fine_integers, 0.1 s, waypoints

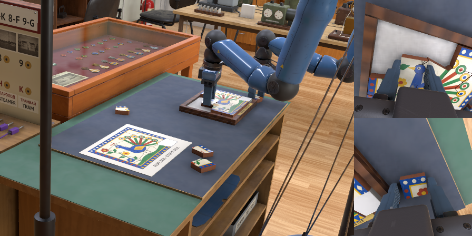R 438 -80 33, 0 0 -100, -1 -100 0, 51. L 475 162 49, 5 -9 -100, 45 -89 10, 43. Base. Camera -669 1573 687, 63 -69 -37, -71 -70 10
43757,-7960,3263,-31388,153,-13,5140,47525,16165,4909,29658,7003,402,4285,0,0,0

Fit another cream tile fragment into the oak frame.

43705,-7894,3246,-31385,153,-10,5140,47523,16112,4898,29857,7032,366,3316,-14,-11,-6
